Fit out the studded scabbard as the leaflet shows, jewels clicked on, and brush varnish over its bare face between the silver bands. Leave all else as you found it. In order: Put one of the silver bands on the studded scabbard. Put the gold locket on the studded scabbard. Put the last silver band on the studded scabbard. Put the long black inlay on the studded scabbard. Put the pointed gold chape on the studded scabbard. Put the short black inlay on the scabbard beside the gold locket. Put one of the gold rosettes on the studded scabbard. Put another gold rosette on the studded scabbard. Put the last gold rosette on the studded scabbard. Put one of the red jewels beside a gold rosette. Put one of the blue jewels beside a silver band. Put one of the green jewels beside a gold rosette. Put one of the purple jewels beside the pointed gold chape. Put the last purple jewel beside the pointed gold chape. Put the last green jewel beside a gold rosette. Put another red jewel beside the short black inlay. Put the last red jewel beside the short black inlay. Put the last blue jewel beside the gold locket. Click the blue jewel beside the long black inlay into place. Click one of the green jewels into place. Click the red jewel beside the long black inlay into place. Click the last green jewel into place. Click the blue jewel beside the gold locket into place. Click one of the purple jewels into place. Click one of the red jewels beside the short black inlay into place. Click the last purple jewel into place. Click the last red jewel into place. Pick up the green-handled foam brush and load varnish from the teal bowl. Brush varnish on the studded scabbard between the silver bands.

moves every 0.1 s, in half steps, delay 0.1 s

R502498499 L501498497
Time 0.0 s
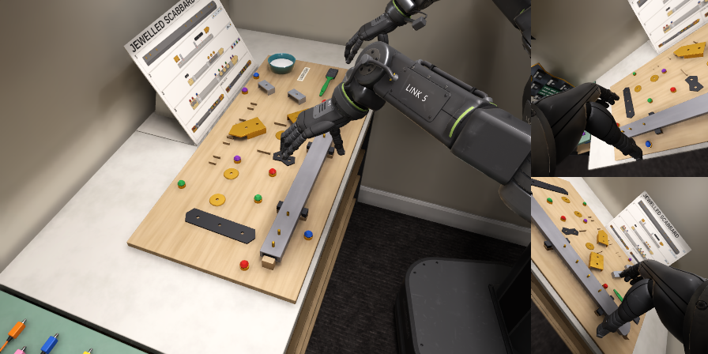C545 R560642494500600500400500510081t513490603i518589604m503590605r489590602l476588586e644606536 L518629396500600500599500490080t513510603i518411604m503410605r489410602l476412586e574577325

R501494497 L502494499
R501482497e497484499 L502484499e498486501
R501466497e497466499 L504468498e498470501
R504450498e498450501 L503450497e500452500
R504436498e497442499 L503436497e500444500
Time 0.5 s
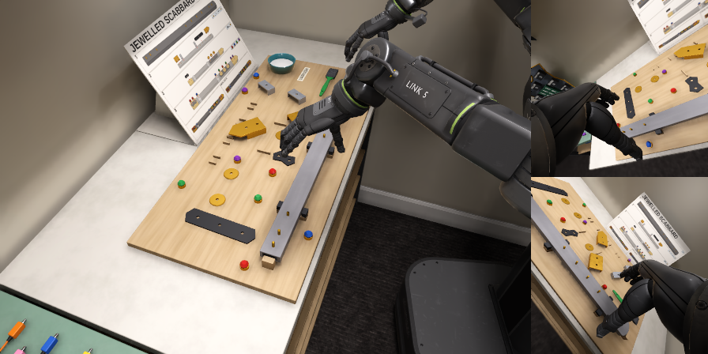C545 R559639494500600500400500510081t513490603i518589604m503590605r489590602l476588586e644604536 L518627396500600500599500490080t513510603i518411604m503410605r489410602l476412586e574575325

R504432498e497438499 L503430497e501440502
R502434499e497440499 L502436499e501442502
R502442499e497444499 L502442499e499446503
R501446497e497446499 L502448499e498448501
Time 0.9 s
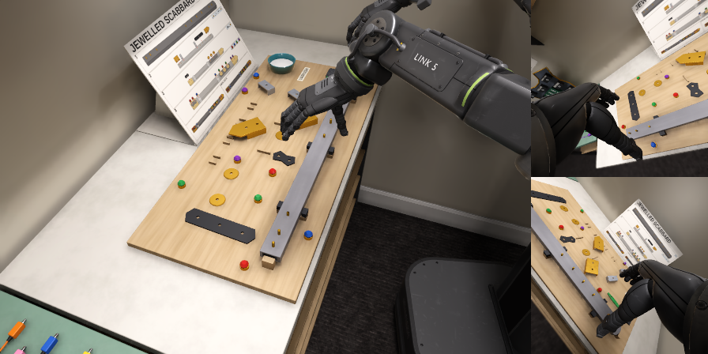C545 R560629494500600500400500510081t513490603i518589604m503590605r489590602l476588586e644595536 L518617396500600500600500490080t513510603i518411604m503410605r489410602l476412586e574566325

R501444497e497444499 L501444497e498446501
R501442497e497442499 L501442497e498446501
R502444499e498442501 L501444497e498446501
R504448498e500442500 L504448498e498446501
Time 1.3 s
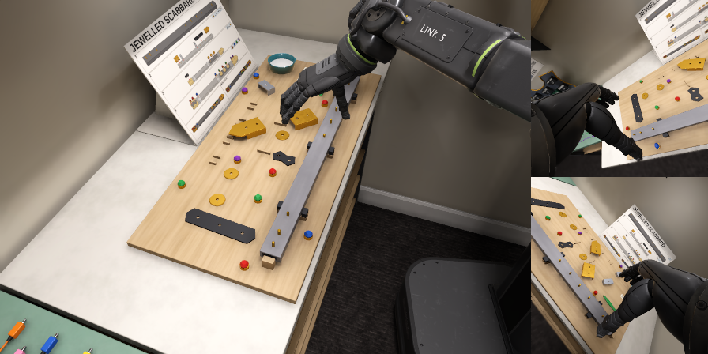C545 R559620494500600500400500510081t513490603i518589604m503590605r489590602l476588586e644586536 L518608396500600500599500490080t513510603i518411604m503410605r489410602l476412586e574557325

R504458498e500446500 L504458498e496450502
R501472497 L504472498
R501486497
L501496497
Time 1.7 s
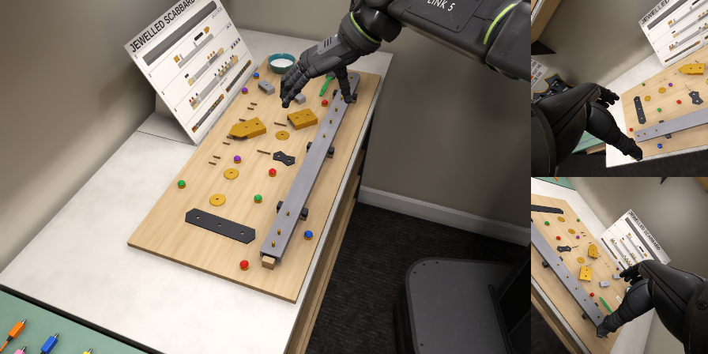C545 R560612494500600500400500510081t513490603i518589604m503590605r489590602l476588586e644577536 L518600396500600500599500490080t513510603i518411604m503410605r489410602l476412586e574548325

hold
hold
hold
B501501500
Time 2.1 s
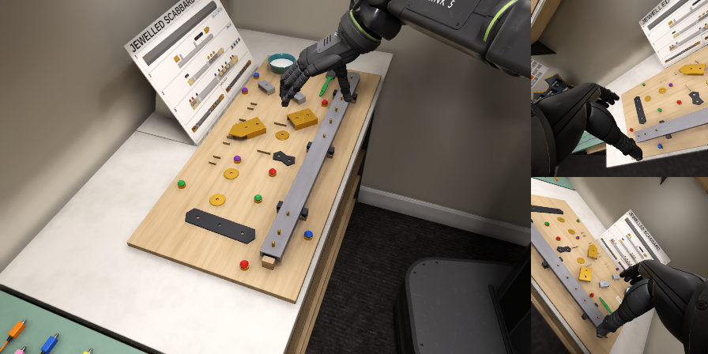C545 R559612494500600500400500510081t513490603i518589604m503590605r489590602l476588586e644577536 L518600396500600500599500490080t513510603i518411604m503410605r489410602l476412586e574548325

B504505497
B509513493
B516522489
B522530486
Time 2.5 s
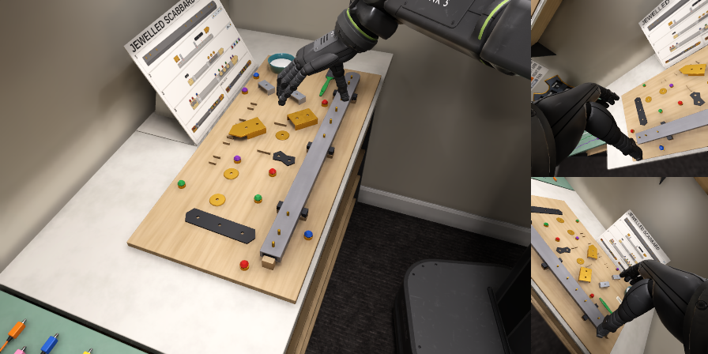C545 R558612493500600500401500511081t513490603i518589604m503590605r489590602l476588586e643576534 L515599396500600499599500489080t513510603i518411604m503410605r489410602l476412586e571548323

B528536483
B532543479
B537548476
B540552474
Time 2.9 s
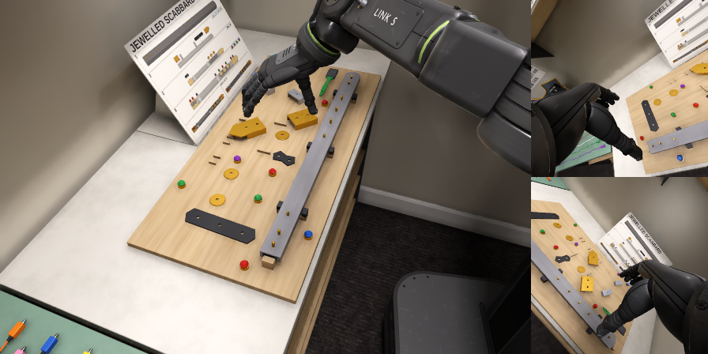C545 R547612482500600500402500517081t513490603i518589604m503590605r489590602l476588586e635576517 L498600387500600500598500483080t513510603i518411604m503410605r489410602l476412586e549548312

B542554473
B543556472
B543557472
B543556472
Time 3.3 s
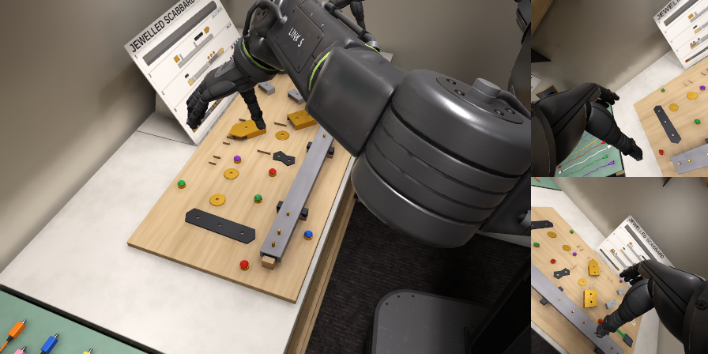C545 R534612469500600500403500525081t513490603i518589604m503590605r489590602l476588586e624577498 L477600379500600500597500475080t513510603i518411604m503410605r489410602l476412586e522548300

B541553473
B538549475
B534545478
B530539481
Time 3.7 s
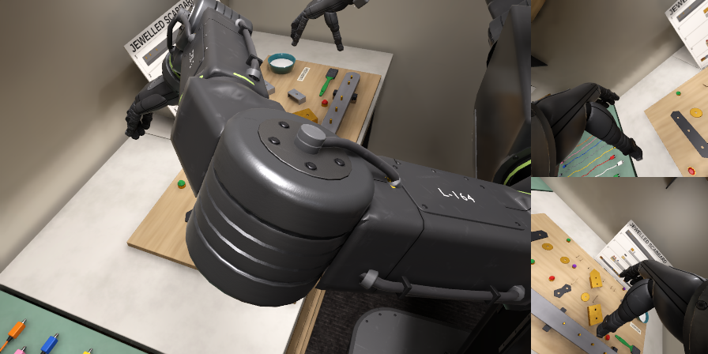C545 R521612460500600500405500532081t513490603i518589604m503590605r489590602l476588586e615577485 L459600374500600500595500468080t513510603i518411604m503410605r489410602l476412586e502548293

B524533484
B518525488
B512517492
B507508496
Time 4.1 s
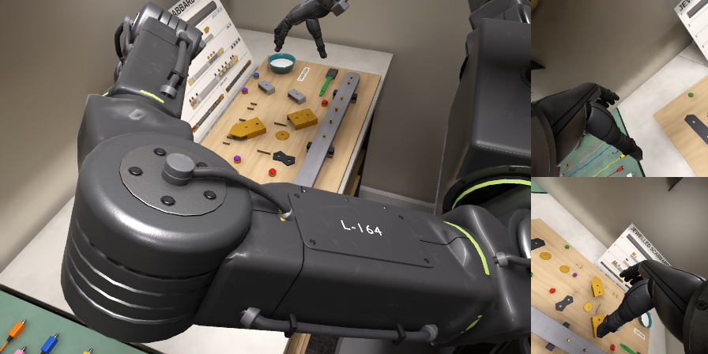C545 R513612454500600500407500536081t513490603i518589604m503590605r489590602l476588586e607577474 L447600370500600500593500464080t513510603i518411604m503410605r489410602l476412586e485548288

hold
hold
hold
hold
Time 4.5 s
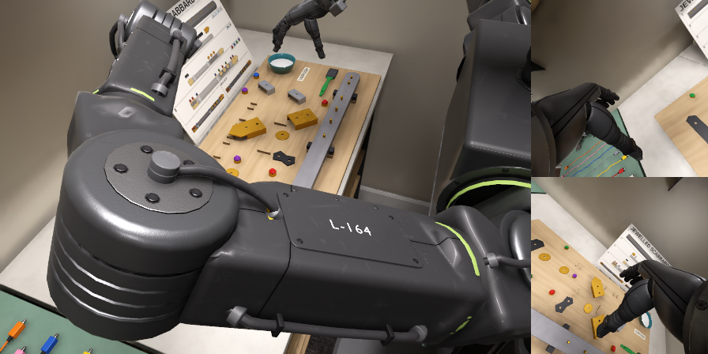C545 R513612455500600500407500536081t513490603i518589604m503590605r489590602l476588586e606577472 L447600371500600500593500464080t513510603i518411604m503410605r489410602l476412586e482548287

hold
E504501
E523506
E549514
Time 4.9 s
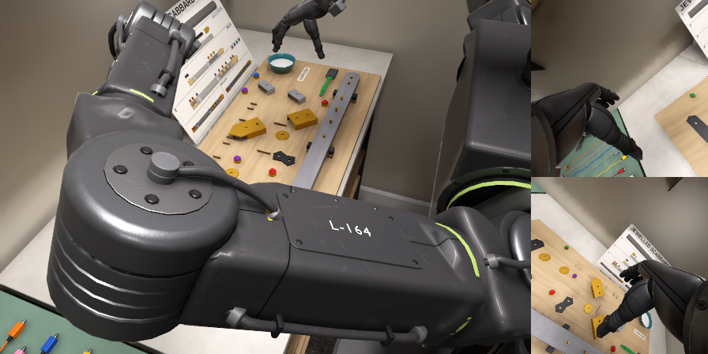C545 R513612454500600500407500536081t513490603i518589604m503590605r489590602l476588586e605577472 L446600371500600500593500464080t513510603i518411604m503410605r489410602l476412586e482548287

E569520
E569520
E548514
hold
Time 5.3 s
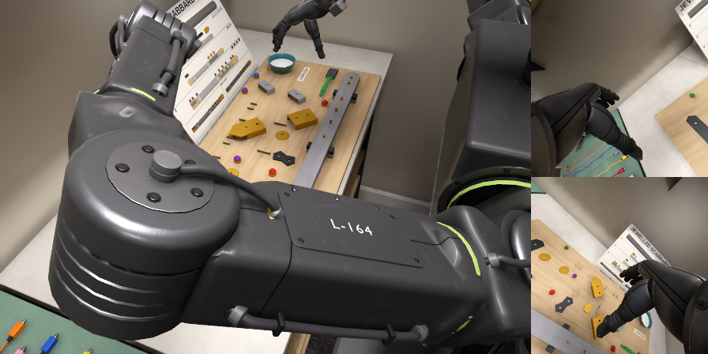C545 R513612455500600500407500536081t513490603i518589604m503590605r489590602l476588586e606577472 L446600371500600500593500464080t513510603i518411604m503410605r489410602l476412586e482548287

hold
hold
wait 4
Rr500498500
Ri501500500m501500500r500479500l501492504
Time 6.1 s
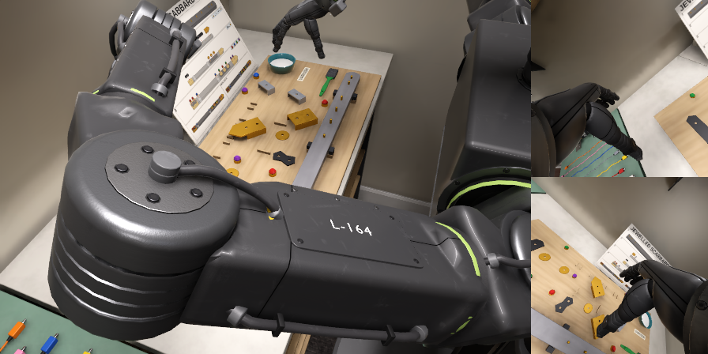C545 R513612454500600500407500536081t513490603i518589604m503590605r489590602l476588586e606577472 L446600371500600500593500464080t513510603i518411604m503410605r489410602l476412586e482548287

Ri502500500r501454487l503466504
Rm502500500r502451465l506448486
Rr502468455l505457464
Rr501491470l503480464
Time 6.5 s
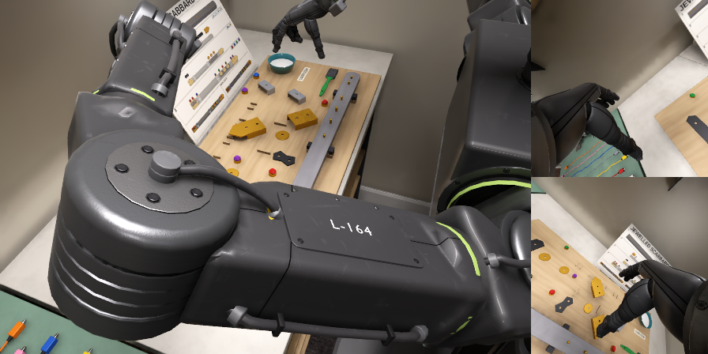C545 R513612455500600500407500536081t513490603i520589604m505590605r491538578l481542582e606577472 L446600371500600500593500464080t513510603i518411604m503410605r489410602l476412586e482548287

Rr500499487l500498477
Rr500500496l500500494
R502500499t500503501i500494501m500497500l500501497 L502500495
R502508510500504500500t500509501i500492501m500491500 L501508487
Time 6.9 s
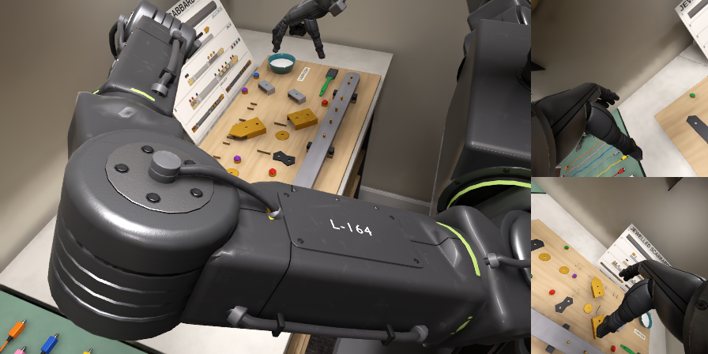C545 R513612455500600500407500536081t513489603i520589604m505590605r491534556l482532552e606577472 L446600371500600500593500464080t513510603i518411604m503410605r489410602l476412586e482548287

R503520525500508500500t500511501m500489500 L503522475
R504538550500514500500t500506500i500495500m500495500 L502542454
R506556571500520500500t499500500i500499500 L501560435
R507570590500524500500t500510501i500494501m500495500r500500499l501500499 L503578419
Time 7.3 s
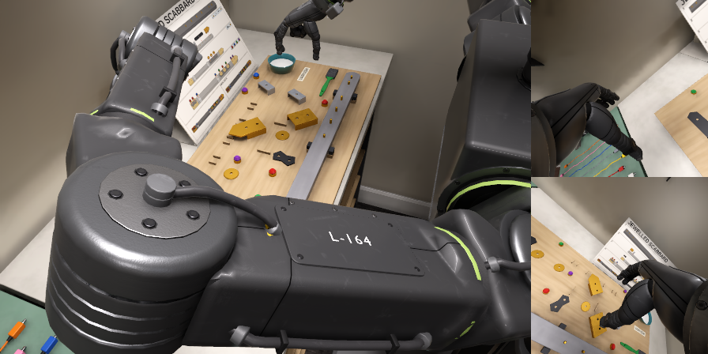C545 R513617462500600499409501542068t513499604i520579605m505580605r491534556l482533550e607579472 L446606365500600500593500464080t513510603i518411604m503410605r489410602l476412586e482551282

R508578598503528501500t500502500i500499500m500498500r500500499 L504586411e507544424
R508582604503530501500t501508500i500496500m500496500l500500499 L504592404e512548420
R509582606503530501500t500496499i500501499m500501500r500500501l500499500 L504592404e516550421
R510584608502530499500r500500501 L504592404e519554426
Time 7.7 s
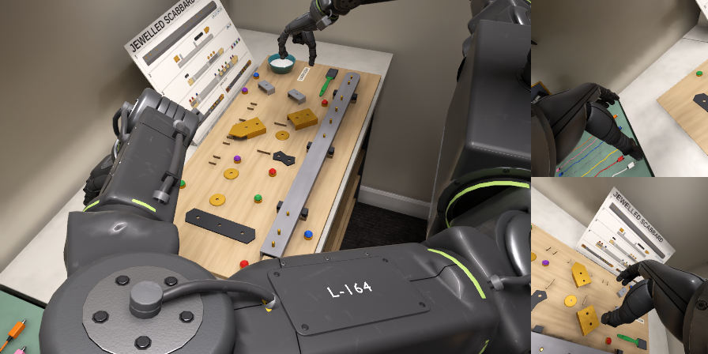C545 R514629476500600499416501554059t513505605i520576606m505577605r492534555l482533550e609582471 L447618352500600500593500464080t513510603i518411604m503410605r489410602l476412586e483557272

R510584608502530499500 L503592409e521554432
R508584609503530501500 L502582418
R507584607503530501500e461502509 L503568430e517532461
R508592598503528501500l500501500 L503550447e519544456
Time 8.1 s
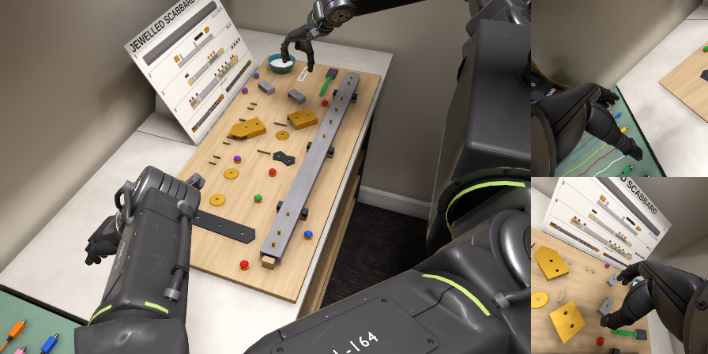C545 R515643494500600499426501568065t513501604i520578605m505578605r492534556l482532550e606581472 L447633338500600500593500464080t513510603i518411604m503410605r489410602l476412586e486566260

R507600583503524501500 L503532464e514538469
R505600558503516501500 L503518480
R502590533503510501500
R502572512 L502502495
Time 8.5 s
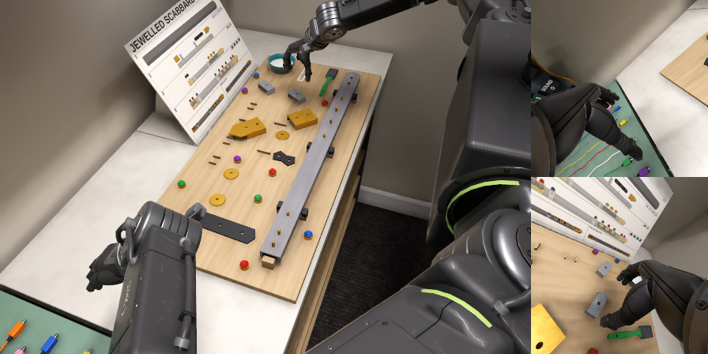C545 R516660508500600499435501576065t513500604i520578605m505578605r492534556l482533550e598582474 L447639332500600500593500464080t513510603i518411604m503410605r489410602l476412586e489572254

R501550502e477520500
R501526497
hold
hold
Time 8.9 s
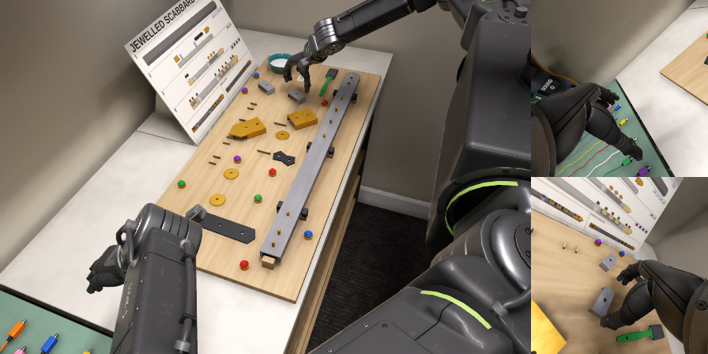C545 R516668509500600500436500577065t513500604i520578605m505578605r492534556l482533550e594585474 L447639332500600500593500464080t513510603i518411604m503410605r489410602l476412586e489572253

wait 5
R502496499
L501498497
hold
hold
R501500497
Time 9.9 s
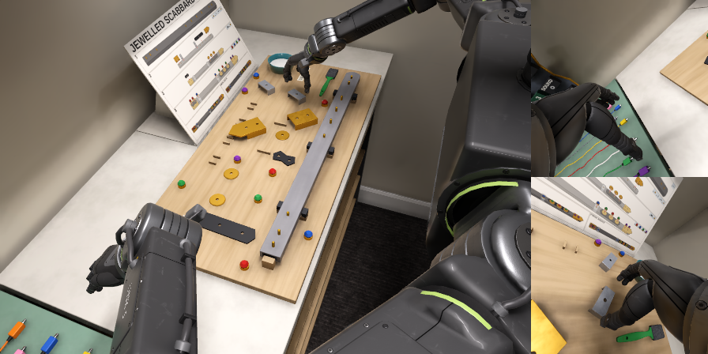C545 R516668509500600500436500577065t513500604i520578605m505578605r492534556l482533550e594586474 L447639332500600500593500464080t513510603i518411604m503410605r489410602l476412586e489572253

R501510497
R500522496
R501536497
R501544497
R501540497
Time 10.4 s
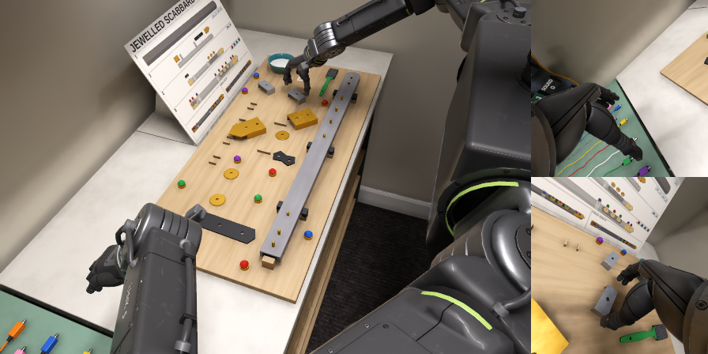C545 R516671509500600500436500577065t513500604i520578605m505578605r492534556l482533550e592586474 L447639332500600500593500464080t513510603i518411604m503410605r489410602l476412586e489572253

R501530497
hold
R502506499500502500500
hold
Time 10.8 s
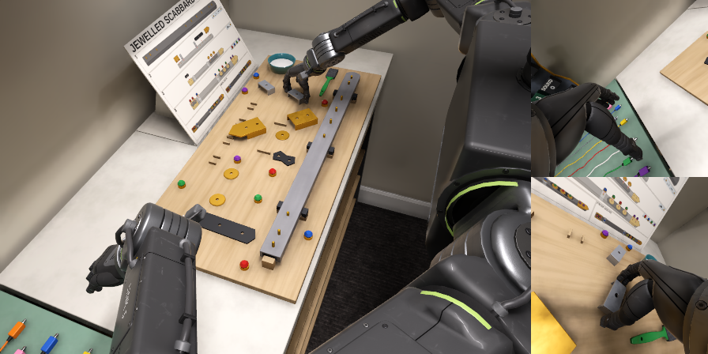C545 R515677509500600500436500577065t513500604i520578605m505578605r492534556l482533550e589588474 L447639332500600500593500464080t513510603i518411604m503410605r489410602l476412586e489572253

hold
R501498497
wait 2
R501500497
R501504497
R501506497
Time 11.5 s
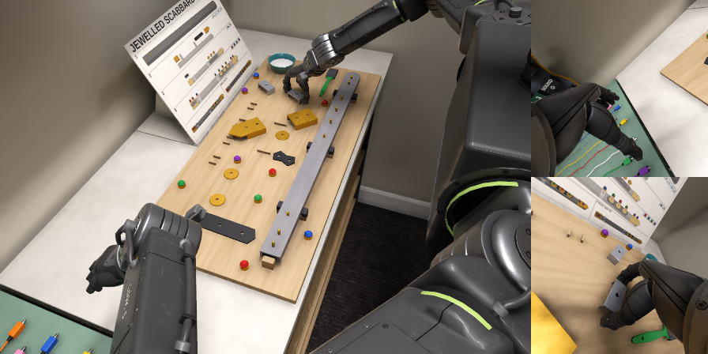C545 R516677509500600500437500578065t513500604i520578605m505578605r492534556l482533550e589589474 L447639332500600500593500464080t513510603i518411604m503410605r489410602l476412586e489572253

R502506499
R502504499
R502506499
R502498499
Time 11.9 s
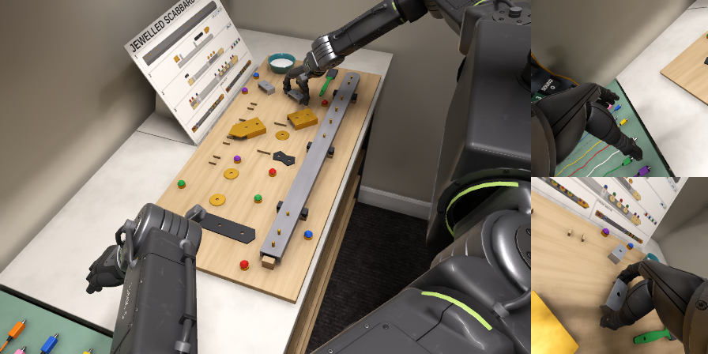C545 R516678508500600500437500578065t513500604i520578605m505578605r492534556l482533550e589589474 L447639332500600500593500464080t513510603i518411604m503410605r489410602l476412586e489572253

hold
hold
hold
hold
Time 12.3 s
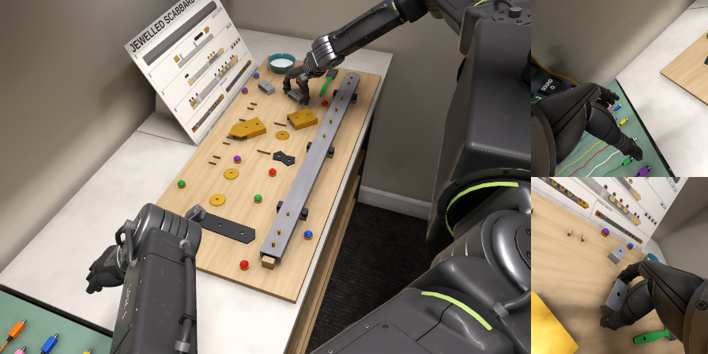C545 R516678509500600500437500578065t513500604i520578605m506578605r492534556l482533550e589589474 L447639332500600500593500464080t513510603i518411604m503410605r489410602l476412586e489572253

hold
R502496499500498500500t500505500i500495500m500497500
R502492499t500506500i500493500m500495500
Rt500506500i500494500m500495500
Rt500506500i500494500m500495500
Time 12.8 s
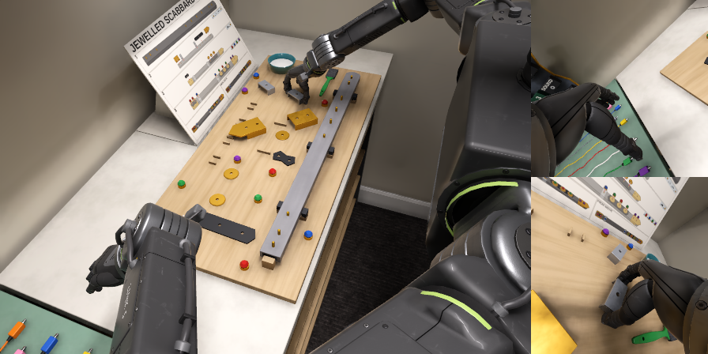C545 R516678509500600500436500577056t513505604i520572605m505574605r492534556l482533550e589589474 L447639332500600500593500464080t513510603i518411604m503410605r489410602l476412586e489572253

Rt500505500i500494500m500495500
Rt500501500i500498500m500495500
Ri500500501m500495500
Rt500503500i500499500m500499500
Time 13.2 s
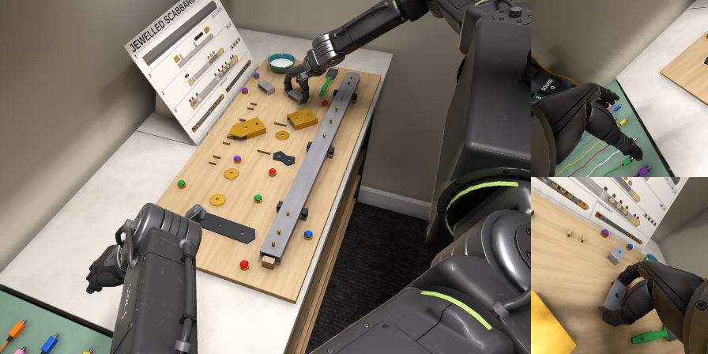C545 R516677509500600500436500577050t512507604i520569605m505569605r492534556l482533550e589589474 L447639332500600500593500464080t513510603i518411604m503410605r489410602l476412586e489572253

Rt501511500i500495500m500497500r500500498l500500499
Rt501518499i500492499m500494499l501500498
Rt501519498i499491499m500492498r500500497
Ri499490499m500491498l501500498
R502490499r500500498l500500498
R502480499r500500498l500500498
